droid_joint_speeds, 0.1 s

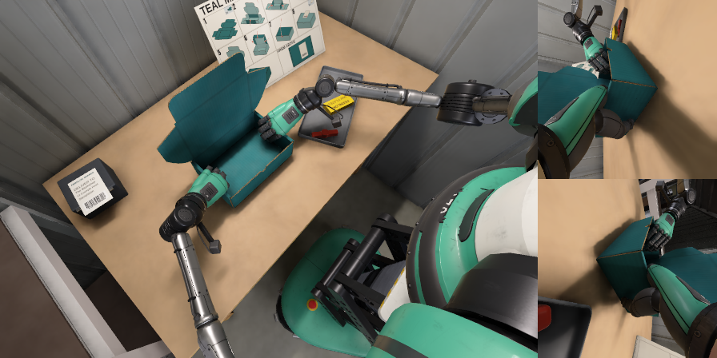R joints 27 34 -37 87 75 -47 -91, 536 -119 820, 54 9 -83, -6 100 7, 4, tips 14 42 123, 21 61 124, 5 61 125, -13 60 122, -27 61 109. L joints 28 36 -37 82 86 -48 -101, 539 130 820, 53 -16 -83, 11 99 -12, 5, tips 14 -40 123, 21 -60 124, 4 -61 124, -12 -61 122, -28 -62 110. Torso joints 316. Base. Camera 217 246 1504, 29 -32 -90, -75 -66 -1

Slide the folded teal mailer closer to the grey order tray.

[0.01, -0.01, 0.00, -0.02, 0.01, 0.00, -0.01, 1.00, 0.000, 0.000, 0.000, 0.000, 0.000, 0.000, 0.000, 0.000, 0.000, 0.000, 0.000, 0.000, 0.000, 0.000, 0.000, 0.01, -0.01, 0.00, -0.02, 0.00, -0.01, -0.01, 1.00, 0.000, 0.000, 0.000, 0.000, 0.000, 0.000, 0.000, 0.000, 0.000, 0.000, 0.000, 0.000, 0.000, 0.000, 0.000, 0.000, 0.007, -0.006, 0.00]
